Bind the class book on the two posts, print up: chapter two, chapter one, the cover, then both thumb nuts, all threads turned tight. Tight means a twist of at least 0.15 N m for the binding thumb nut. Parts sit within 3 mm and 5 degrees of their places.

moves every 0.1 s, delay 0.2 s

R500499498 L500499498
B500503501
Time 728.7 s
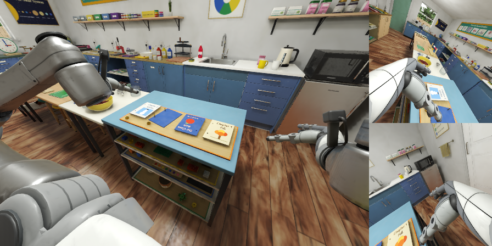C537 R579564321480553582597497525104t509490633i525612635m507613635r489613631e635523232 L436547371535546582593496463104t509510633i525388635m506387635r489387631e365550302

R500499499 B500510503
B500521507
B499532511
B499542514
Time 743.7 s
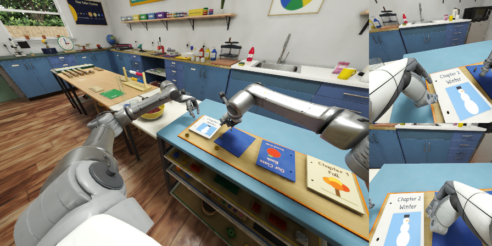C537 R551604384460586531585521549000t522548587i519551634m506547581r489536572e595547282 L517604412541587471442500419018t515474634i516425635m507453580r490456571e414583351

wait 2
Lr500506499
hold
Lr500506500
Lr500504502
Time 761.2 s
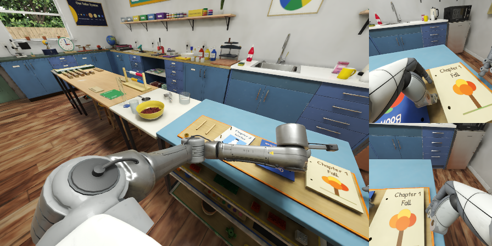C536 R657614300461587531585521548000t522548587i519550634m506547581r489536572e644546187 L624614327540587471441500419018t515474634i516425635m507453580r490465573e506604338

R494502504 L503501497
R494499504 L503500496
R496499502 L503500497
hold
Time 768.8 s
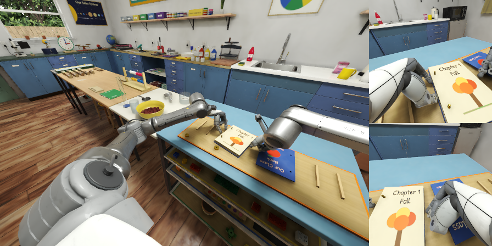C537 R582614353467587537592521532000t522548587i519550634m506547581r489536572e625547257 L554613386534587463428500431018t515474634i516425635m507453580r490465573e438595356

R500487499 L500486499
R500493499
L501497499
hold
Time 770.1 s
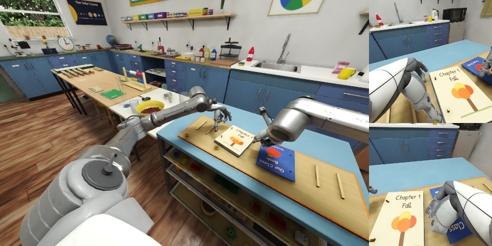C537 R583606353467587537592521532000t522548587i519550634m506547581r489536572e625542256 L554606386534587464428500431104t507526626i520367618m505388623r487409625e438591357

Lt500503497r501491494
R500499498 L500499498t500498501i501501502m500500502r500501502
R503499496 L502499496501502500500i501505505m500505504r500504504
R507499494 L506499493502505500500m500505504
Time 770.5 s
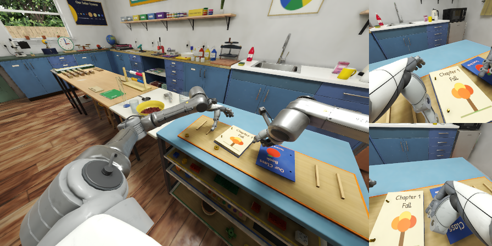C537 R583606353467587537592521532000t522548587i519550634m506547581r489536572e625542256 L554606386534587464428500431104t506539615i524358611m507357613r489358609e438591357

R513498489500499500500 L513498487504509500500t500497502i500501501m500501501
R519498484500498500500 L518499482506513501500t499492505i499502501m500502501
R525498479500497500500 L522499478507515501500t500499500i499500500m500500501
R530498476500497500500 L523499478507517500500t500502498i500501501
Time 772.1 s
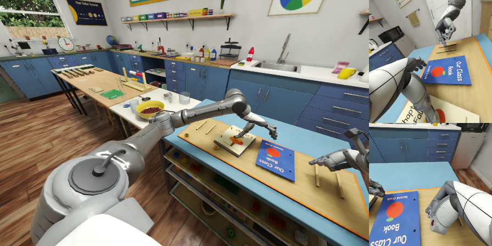C537 R627604319462587532586521546000t522548587i519550634m506547581r489536572e644541205 L586607355506598482401508513104t506535618i525363617m507362618r489362613e477585360

R532497475500496500500 L523500476507517500500
R531497476500497500500 L522500476508517501500
R526498479500497500500 L520499478507516500500
R521498483 L518499481506515500500
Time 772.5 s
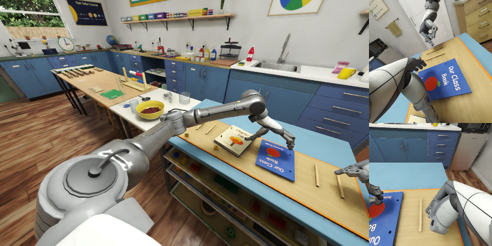C537 R641603308460587530584521551000t522548587i519550634m506547581r489536572e644541192 L596608346501600491408504539104t506535618i525363617m507362618r489362613e490581357

R513498489500499500500 L512499487504511500500
R508498493500499500500 L507499492503506500500
R502498497 L502500496
L499499498501501500500
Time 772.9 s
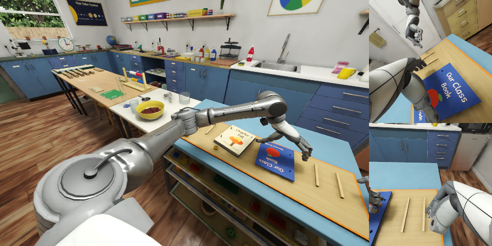C536 R649603302459587529582521553000t522548587i519550634m506547581r489536572e644542187 L603608339500600499417500556104t506535618i525363617m507362618r489362613e499578355

hold
hold
L499499500
hold
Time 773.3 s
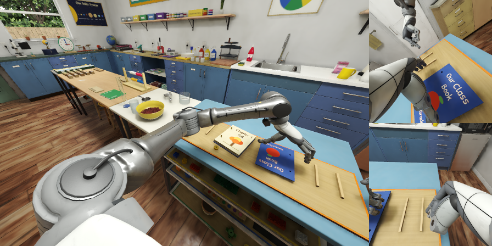C537 R650602301459587529582521553000t522548587i519550634m506547581r489536572e644542186 L603608339499600501418499557104t506535618i525363617m507362618r489362613e500578354

R498499500
R497499501
hold
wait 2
L499505502
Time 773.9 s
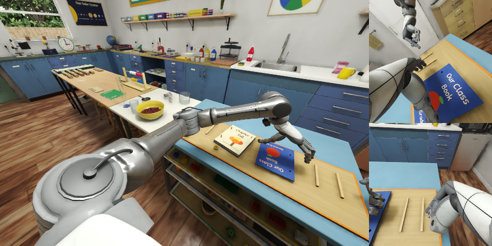C537 R649603301459587529582521553000t522548587i519550634m506547581r489536572e644542187 L603608338499600501418499557104t506535618i525363617m507362618r489362613e500578354

L500511503499500499500
L501520504
L501525504
L500522502
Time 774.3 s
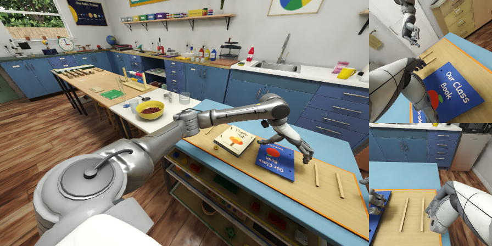C537 R649603301459587529582521553000t522548587i519550634m506547581r489536572e644542187 L604613340500600500418500557104t506535618i525363617m507362618r489362613e499581354

L499515501
L498508500
hold
hold
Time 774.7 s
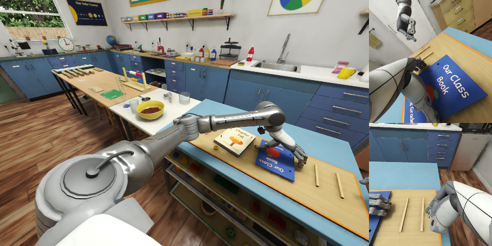C537 R649603301459587529582521553000t522548587i519550634m506547581r489536572e644542187 L604620340500600500418500557104t506535618i525363617m507362618r489362613e499584352

hold
hold
hold
L498499501
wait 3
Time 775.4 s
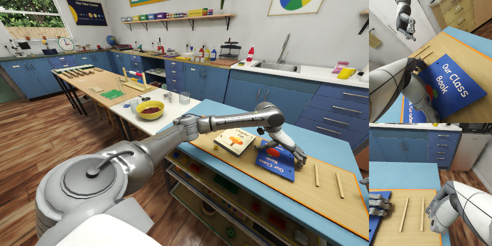C537 R649603301459587529582521553000t522548587i519550634m506547581r489536572e644542187 L604620341500600500418500557104t506535618i525363617m507362618r489362613e499585352

Lt500497503i500503502m500504503r500503503
L498498500t500494507i500506506m500508507r500507506
Lt501489508i500509508m500511508r500509508
Lt501494504i500509508m500506504r500505504
L499499499t500498501i500501500m500501500r500505504
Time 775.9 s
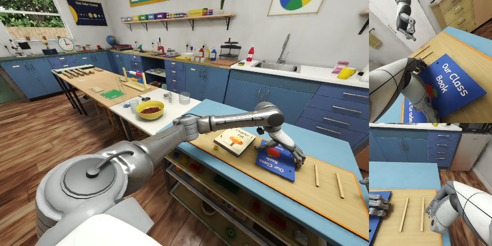C537 R649603301459587529582521553000t522548587i519550634m506547581r489536572e644542187 L604620341500600500418500557104t506529624i525368622m507369624r489369619e499584353

Lt499498502i500500499m500501500r500501500
Lt499493504i500502500m500502500r500501500
Lt499490505i500504502m500503501r500501500
Lt499491504r500501500
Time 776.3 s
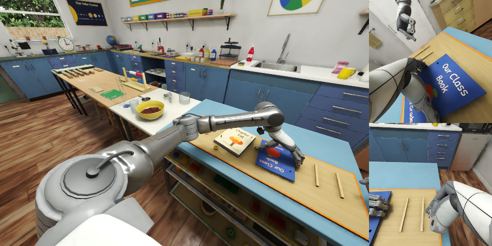C537 R649603301459587529582521553000t522548587i519550634m506547581r489536572e644542187 L604620341500600500418500557104t506529624i525370623m507370624r489370621e499584353

L499498500t499492503i500505502m500504501
Lt499493503
Lt499493503
Lt499493504
Lt499493503
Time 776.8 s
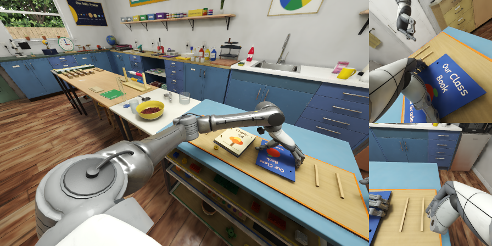C537 R649603301459587529582521553000t522548587i519550634m506547581r489536572e644542187 L604619341500600500418500557104t507527625i525370623m507370624r489370620e499584353

Lt499493504i500504502m500504502
Lt498493503
Lt498493503
L498496499t498493503
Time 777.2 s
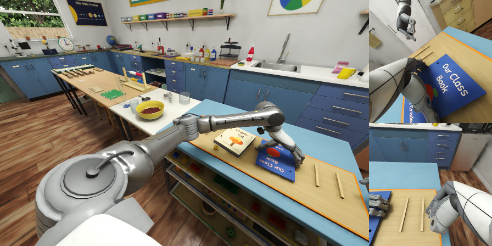C537 R649603301459587529582521553000t522548587i519550634m506547581r489536572e644542187 L604620341500600500418500557104t507527626i525371623m507371625r489370620e499584352

L498493500t498492503
L501492498t498492503
L505495495t498492503
L505497494t498492503i499504502m500504501
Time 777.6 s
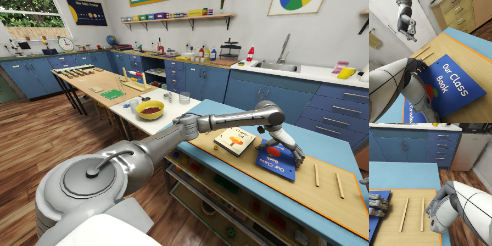C537 R649602301459587529582521553000t522548587i519550634m506547581r489536572e644542186 L604618340500600500418500557104t507527625i525371623m507371625r489370620e499583353

L502498497t498492504
Lt498493503
Lt498492503
Lt498492503i500504502m500504502
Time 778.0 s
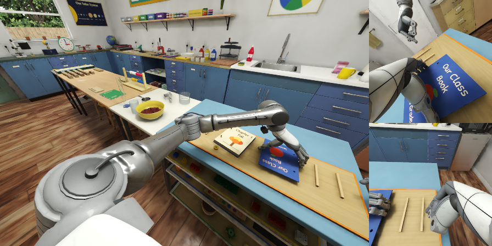C537 R649603301459587529582521553000t522548587i519550634m506547581r489536572e644542187 L606617339500600500418500557104t507527626i525371623m507371625r489370620e501583352

L499499499500496500500t498492504
L499499499500488500500t498492503
L498499500500478500500t498492503
L498499500500468500500t498493503m500505501
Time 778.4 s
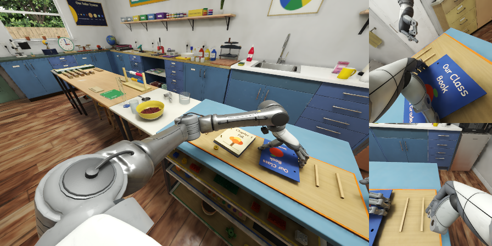C537 R649603301459587529582521553000t522548587i519550634m506547581r489536572e644542187 L606617339500600500414500551104t507527626i525371624m507371625r489370620e500584352

L498499500500461499500t498492503
L499499499501457499500t498491503i500504502
L499499499501454500500t498491503
L499499499500453500500t498492503
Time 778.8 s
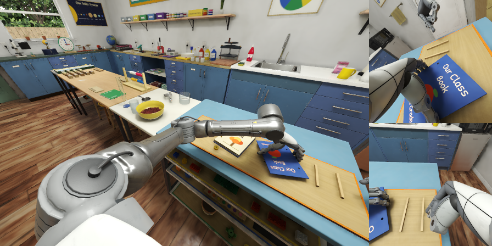C537 R649602301459587529582521553000t522548587i519550634m506547581r489536572e644542186 L606617339500600500400500500104t507527625i525371624m507371625r489371620e496590352

L499499499500453500500t498493503m500505502
L499499500501454500500t498493503
L499499500501454501500t498493503
L499499499501453501500t498492503e536500474
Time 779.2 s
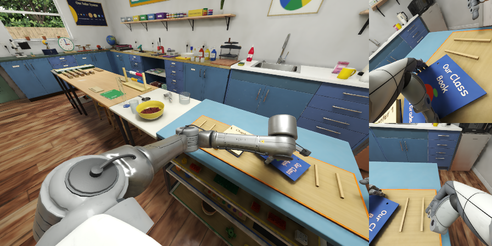C537 R649603301459587529582521553000t522548587i519550634m506547581r489536572e644542187 L606617339501600499418500443104t507527625i525371624m507371625r489370620e501595347

L499500498500453501500t498492503e536486480
L499499499500454501500t498492503e535471487
L499499499500454502500t498493503e533447497
L499498500501453502500t498493503e534426499
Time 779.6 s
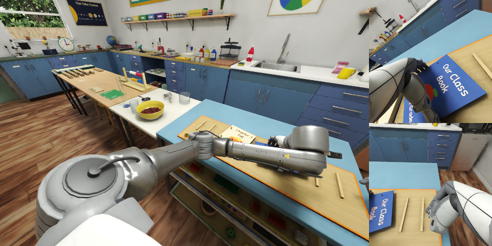C536 R649603302459587529582521553000t522548587i519550634m506547581r489536572e644542187 L606618339501600499480499402104t507526626i525371624m507371625r489370620e517592337

L498497501501454501500t498493503e532427492
L497496502500457500500t498491504e531444482
L498496500500464500500t498491504e525464477
L498496500500473500500t498491504e520477479
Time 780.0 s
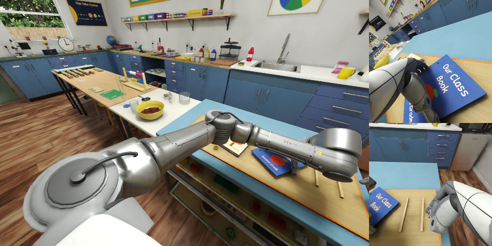C536 R649603302459587529582521553000t522548587i519550634m506547581r489536572e644542187 L606618339501600500545500411104t507527625i525371624m507371626r489371620e530565334

L498499499499483500500t498491503e515486484
L498501500499492500500t498491503
L499502499t498491503i499504502e507496493
L498503500t498492503r500501501e504496496
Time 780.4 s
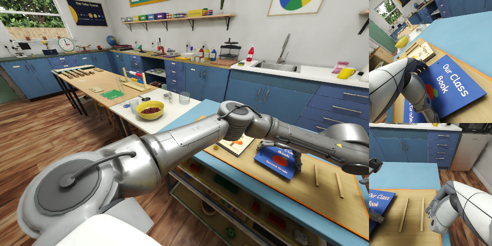C536 R649603302459587529582521553000t522548587i519550634m506547581r489536572e643542187 L606618339501600500568499427104t507527625i525371624m507371626r489371620e534558329

L498502500t498493503e505496496
Lt498493503r500502501
Lt498492503r500503501
Lt498492503i500504502
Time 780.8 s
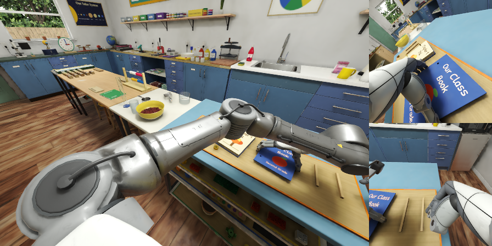C536 R649603302459587529582521553000t522548587i519550634m506547581r489536572e644542187 L606619339500600500568499427104t507527625i525371624m507371626r489371621e535556328

Lt498492503r500502501
Lt497492503
Lt497492503
Lt497492503
Lt497492503
Lt497492503
Lt497492503
Lt497492503
L498499499t498494502i500503501m500503501
Lt499498501i500501501m500501501r500501500
L498500500t500501500i500499500m500499500r500499500e504495496
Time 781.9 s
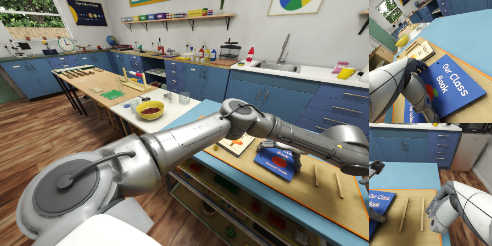C536 R649603302459587529582521553000t522548587i519550634m506547581r489536572e644542187 L606620339500600500568499427104t507526625i525371624m507371626r489371621e535556328

L498500500i500500499m500500499r500499499e504495496
Lt500501500i500499499m500499499r500499499e504495496
L498500499500500500500t500501499i500499498m500499498r500499499
Re501502502 Lt500503497i500497497m500497497r500497497e504495495
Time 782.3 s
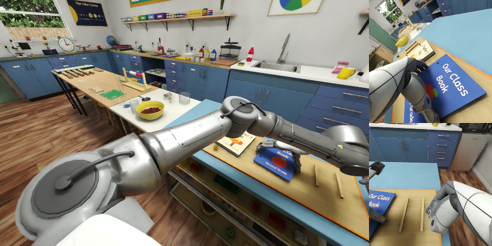C536 R649602302459587529582521553000t522548587i519550634m506547581r489536572e644542187 L605619339500600500568500427104t507528625i525369623m507370625r489370620e536553328

L498495499t500505494i500494495m500493494r500493494
Re500502502 L499487500t500505494i500494495m500494494e503486495
L498478500t500504495i500497497e504476494
L498470500t500502498e503467492
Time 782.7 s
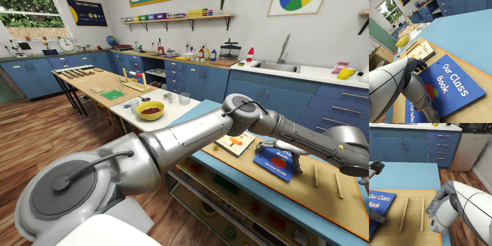C536 R649603302459587529582521553000t522548587i519550634m506547581r489536572e644542187 L605618339500600500568500427104t506534619i525364618m507363619r489364614e536549327

L498472500e503472492
L498482500e503485493
L499491500e504495494
hold
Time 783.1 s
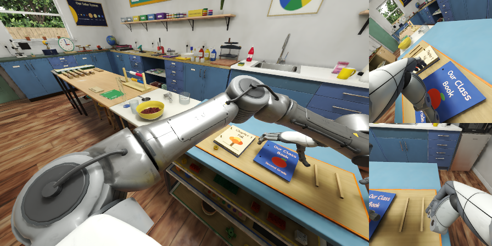C536 R649603302459587529582521553000t522548587i519550634m506547581r489536572e644541187 L606608339501600500568500427104t506535617i525363617m507363617r489362614e536537326

hold
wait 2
Lt500498502i498503504m499508503r500501501
Lt501491508i495510510m498541506r499521508
Lt502482513i493519515m499574488r498569500
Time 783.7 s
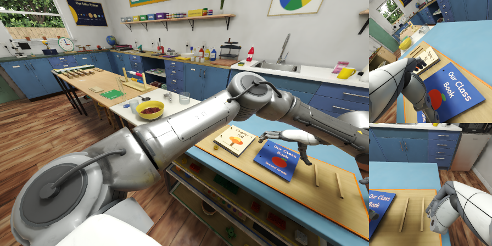C536 R649603302459587529582521553000t522548587i519550634m506547581r489536572e644541187 L606607339500600500568500427104t506535617i525363617m507363617r489362614e536537325

Lt502479512i494520512m500573467r500586470
Lt502484507i496515507m501543463r502562453
Li498507503
Lm501503492
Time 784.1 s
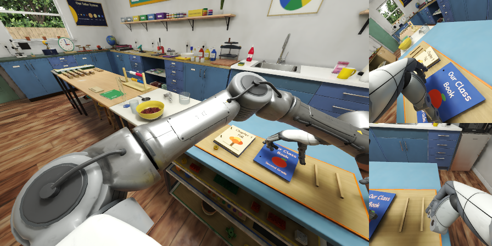C536 R649603302459587529582521553000t522548587i519550634m506547581r489536572e644541187 L606607339500600500568500427086t508516631i518384633m505444598r487446600e536537325

Lt500499501m500502494r501501493
Lt500498501i500502501
L497498500500502499500t501495501i500504501m500501497r500500497
L496498501500505498500t501492501i500507501e497492503
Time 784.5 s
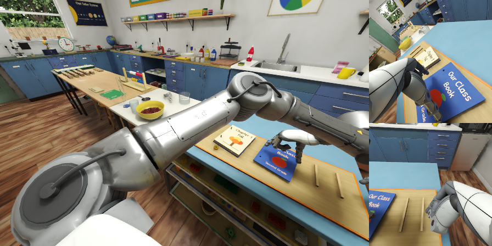C536 R649603302459587529582521553000t522548587i519550634m506547581r489536572e644541187 L606607339500600500568500427073t509510633i516389635m506452582r489456573e536537325

L495497504500509496500t502491500i500509500e491483507
L493496505500513495500t502490500i500510500e485483514
L491496505500516494500t502490500i500510500e478486521
L491497506500518493500t502490500i500510500
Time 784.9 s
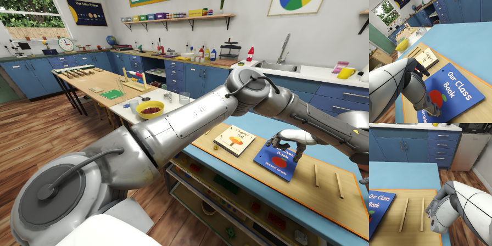C536 R649603302459587529582521553000t522548587i519550634m506547581r489536572e643541187 L605607340504600500561497421058t510500634i516399636m507453580r489456572e532530329

L491497507499518493500t502490500i500510500e473497527
L491496507499518493500t502490500i500510500
L491497507500518492500t502490500i500510500
L492497507500518492500t502491500i500511500
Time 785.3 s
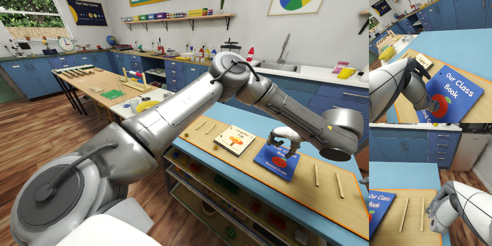C536 R649602302459587529582521553000t522548587i519550634m506547581r489536572e644541187 L602606343513599497538492408039t512487634i516412636m507453580r489456572e520527340

L491498507500518493500t501493500i500505500
L491498507499518493500t501494500i500505500
L491498507499518493500t500494499i501511498m500500499r500500499
L492498507500518492500t500502500i500502500m500500501r500501500
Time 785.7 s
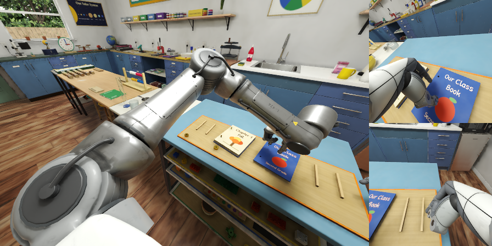C536 R649603302459587529582521553000t522548587i519550634m506547581r489536572e644541187 L599605346522597493511490401023t514476634i517422636m507453580r489456572e507526349

L492499507500518492500t500500501i499499500m500500501r500501500e470506517
R498499500 L492499508499518493500t500500501
R494499503500501500500 L492500508499518493500t500498500r500499500
R488500507500502499500 L492500508499518492500
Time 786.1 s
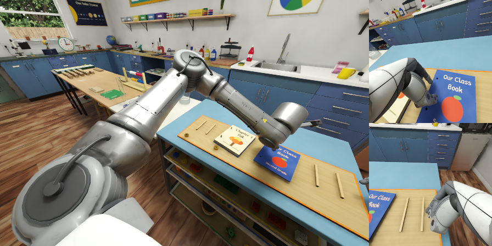C537 R649603301459587529582521553000t522548587i519550634m506547581r489536572e644541187 L597604348529595486484490402020t514475634i517426635m507453581r489457571e494528357

R478501515500504499500 L491500508500517492500
R468502522500507500500 L491500508500517493500
R460503527500508500500 L492501508499518493500e473511509
R457503529500509500500 L493501508499518492500e475510507
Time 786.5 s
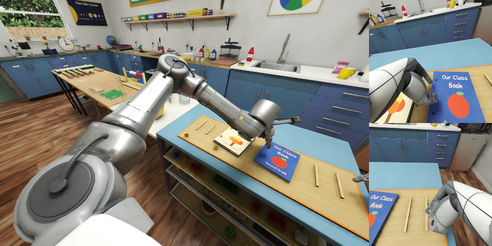C536 R643603306461587531584521549000t522548587i519550634m506547581r489536572e644541193 L594605351534591477458493409018t515473634i516425635m507453581r489456571e481533362

R459503528500508499500 L493500508500517492500
R464502525500507499500e496499542 L493501507500514494500
R474501518500505500500 L495500504499510495500
R483500510500504500500 L497500502499507497500
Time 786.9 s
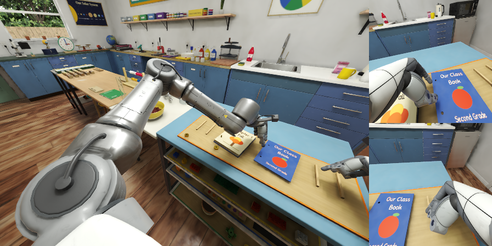C537 R627605318465587535590521539000t522548587i519550634m506547581r489536572e644540209 L592605354535588468436498423018t515473634i516425635m507453581r489456571e472535364

R492500503
hold
hold
R499499500
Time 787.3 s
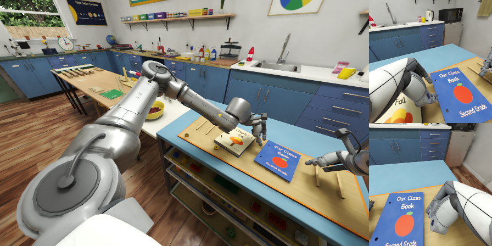C537 R621606322467587537592521535000t522548587i519550634m506547581r489536572e643540214 L591605354535587465430500429018t515473634i516425635m507453581r489456571e470536365

R499499500
L500500500
hold
L500499499
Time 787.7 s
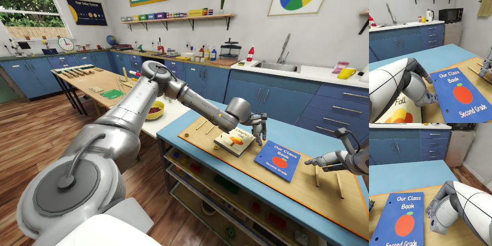C537 R621606322466587537591521535000t522548587i519550634m506547581r489536572e643540214 L591605355536586465430500429018t515473634i516425635m507453581r489456571e470537365

hold
hold
Lr500506499
hold
Lr500506500
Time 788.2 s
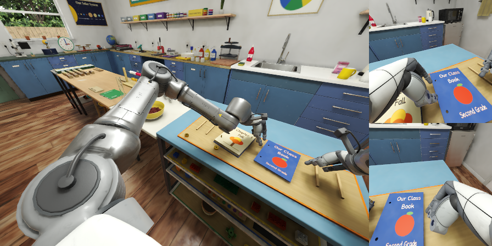C537 R621606322466587537591521535000t522548587i519550634m506547581r489536572e643540214 L591605355536586465430500429018t515473634i516425635m507453581r489458571e470537365

Lr500504502
hold
hold
hold
hold
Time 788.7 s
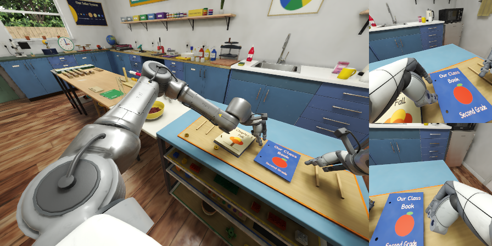C537 R621606322466587537591521535000t522548587i519550634m506547581r489536572e643540214 L591605355536586465430500429018t515473634i516425635m507453581r489465573e470537365

hold
R499504500 L499504500
R498511501 L499511501500501500500
R498519501 L499519501
R498524500 L499524500
R498522500 L499522499
R499515500 L500516499
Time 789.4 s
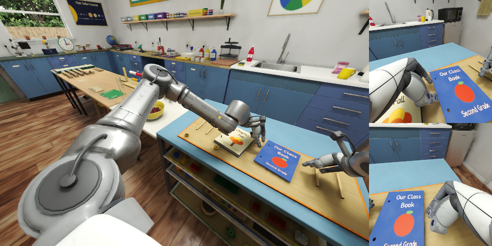C537 R620611323466587537591521535000t522548587i519550634m506547581r489536572e643544216 L591611355535587464429500430018t515473634i516425635m507453581r489465573e470543366

R497507501 L501507497
R495502503 L503501495
R495499504 L503500494
R497499503 L503500496
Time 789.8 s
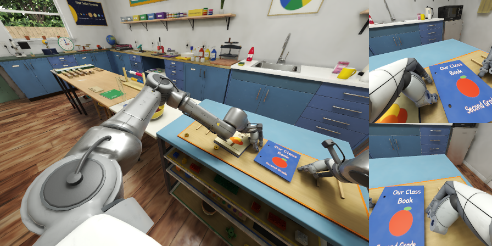C537 R620617323466587537591521535000t522548587i519550634m506547581r489536572e643546216 L592617355535587464429500429018t515473634i516425635m507453581r489465573e471547366

hold
R498499501500500501500
hold
R497499501500500500500
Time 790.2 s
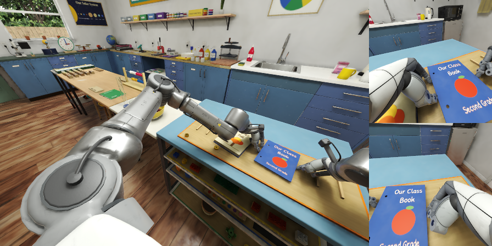C537 R619617324466587537591521535000t522548587i519551634m506547581r489536572e643547218 L593617354535587464429500429018t515474634i516425635m507453581r489465573e472547366

hold
hold
R497495500 L501496497
R497489500 L501490497e503492499
